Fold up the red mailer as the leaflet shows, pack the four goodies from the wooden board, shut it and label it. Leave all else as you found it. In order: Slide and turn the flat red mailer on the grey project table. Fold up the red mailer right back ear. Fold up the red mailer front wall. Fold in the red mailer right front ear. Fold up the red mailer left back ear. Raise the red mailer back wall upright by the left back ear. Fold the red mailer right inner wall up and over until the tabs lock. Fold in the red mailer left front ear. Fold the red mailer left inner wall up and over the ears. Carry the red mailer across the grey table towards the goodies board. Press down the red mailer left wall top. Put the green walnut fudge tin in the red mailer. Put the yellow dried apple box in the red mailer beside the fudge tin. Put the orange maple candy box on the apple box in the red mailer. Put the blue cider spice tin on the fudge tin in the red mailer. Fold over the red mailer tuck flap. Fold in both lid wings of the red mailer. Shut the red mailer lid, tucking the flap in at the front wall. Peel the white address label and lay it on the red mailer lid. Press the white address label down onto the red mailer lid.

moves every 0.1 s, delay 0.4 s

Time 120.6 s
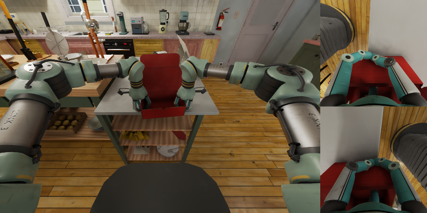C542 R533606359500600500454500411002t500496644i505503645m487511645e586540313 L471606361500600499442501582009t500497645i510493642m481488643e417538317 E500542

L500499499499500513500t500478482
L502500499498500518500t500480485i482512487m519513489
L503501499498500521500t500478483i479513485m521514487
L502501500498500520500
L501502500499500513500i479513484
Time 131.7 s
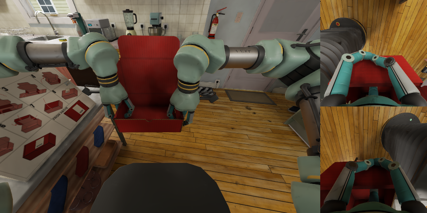C542 R519581315500600500445500417002t500495644i505503645m487509646e589525308 L459581324499600499452501588008t500496644i509494641m482489643e393520299 E500542

B561488513
B561488514
B561488513
B560488513
B560488513
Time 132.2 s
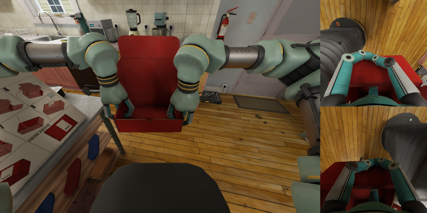C542 R519581315500600500445500417002t500495644i505503645m487509646e589525308 L459581324499600499452501588008t500496644i509494641m482489643e393520299 E500542

B559488513
B558488513
B557488513
B557488512
B556488512
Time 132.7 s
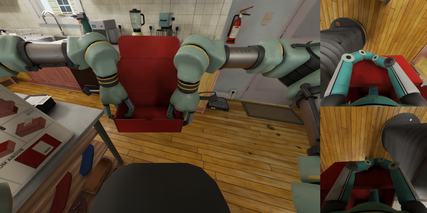C542 R519581315500600500445500417002t500495644i505503645m487509646e589525308 L459581323499600499452501588008t500496644i509494641m482489643e393520299 E500542

B555489512
B553489512
B551489511
B550490511
B548490510
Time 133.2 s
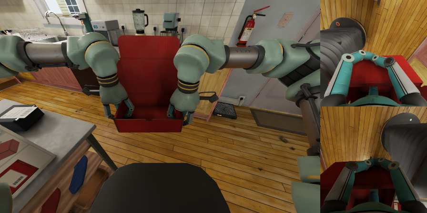C542 R519581315500600500445500417002t500495644i505503645m487509646e589525308 L459581323499600499452501588008t500496644i509494641m482489643e393520299 E500542

B546490510
B544491510
B543492509
B541492508
B538492508
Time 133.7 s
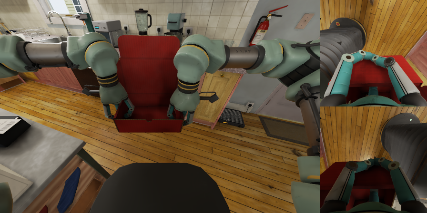C542 R519581315500600500445500417002t500495644i505503645m487509646e589525307 L459581323499600499452501588008t500496644i509494641m482489643e393520298 E500542

B535492508
B533493508
B531494507
B528494506
B525494505
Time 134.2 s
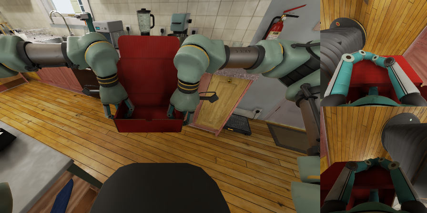C542 R519581314500600500445500417002t500495644i505503645m487509646e589524307 L459581323499600498452501588008t500496644i509494641m482489643e393520298 E500542

B523495505
B521496504
B518496504
B514497503
B511498503
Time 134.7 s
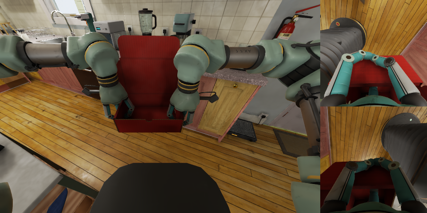C542 R519581314500600500445500417002t500495644i505503645m487509646e589524307 L459581323499600499452501588008t500496644i509494641m482489643e393520298 E500542

B509498502
B506498501
hold
B503499503
L501498498 B508497510
